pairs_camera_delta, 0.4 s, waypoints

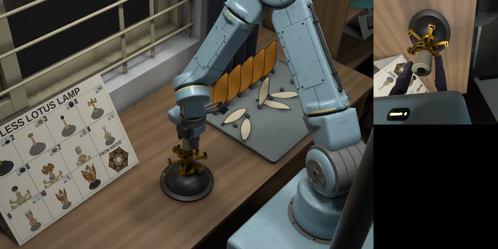R 20 52 1368, 4 71 70, 70 48 -53, 45. Base. Camera 1139, 2 -74 -67

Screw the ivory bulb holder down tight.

position x=+8 y=-11 z=+13 rotation rx=-2.7 ry=-33.4 rz=-27.5
